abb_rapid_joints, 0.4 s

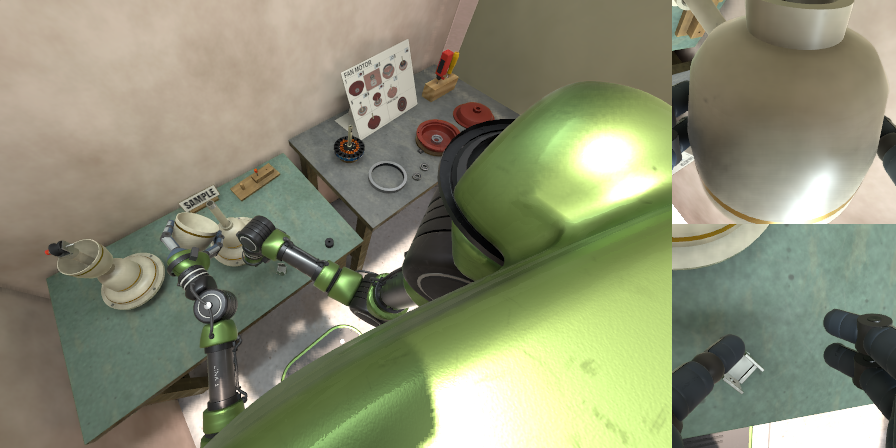R joints -23 3 97 13 -85 96, 507 -76 128, 31 -35 -88, 16 -90 41, 48, tips 0 -33 146, 12 32 147, -12 32 147. L joints -25 -14 116 -90 -33 -51, 571 68 333, 88 -33 -33, 47 61 64, 99, tips 0 58 146, 12 -58 147, -12 -58 147. Torso joints 703. Base. Camera 85 -40 951, 38 -30 -87, -61 -79 0
T_ROB_R: MoveAbsJ [-23.5,2.8,97.3,13.3,-85.4,96.3], vmax, fine, tool0;
T_ROB_R: g_MoveTo 48.4;
T_ROB_R: Set_thumb [0.0,-33.3,145.8];
T_ROB_R: Set_index [11.5,32.1,146.7];
T_ROB_R: Set_middle [-11.5,32.2,146.6];
T_ROB_L: MoveAbsJ [-25.2,-14.5,115.6,-89.9,-32.7,-51.2], vmax, fine, tool0;
T_ROB_L: g_MoveTo 98.8;
T_ROB_L: Set_thumb [0.0,58.3,145.7];
T_ROB_L: Set_index [11.5,-57.6,147.0];
T_ROB_L: Set_middle [-11.5,-57.6,146.5];
Set_torso [703.2];
Set_base [0.0,0.0,0.0];

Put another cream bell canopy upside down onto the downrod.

T_ROB_R: MoveAbsJ [-20.9,0.6,98.0,17.0,-78.1,113.6], vmax, fine, tool0;
T_ROB_R: g_MoveTo 48.2;
T_ROB_R: Set_thumb [0.0,-33.7,145.7];
T_ROB_R: Set_index [11.5,32.0,146.6];
T_ROB_L: MoveAbsJ [-23.9,-9.4,113.9,-83.4,-30.8,-36.2], vmax, fine, tool0;
T_ROB_L: g_MoveTo 84.0;
T_ROB_L: Set_thumb [0.0,50.2,146.7];
T_ROB_L: Set_index [11.5,-50.5,147.8];
T_ROB_L: Set_middle [-11.5,-48.5,147.5];
Set_base [-0.1,0.0,0.0];
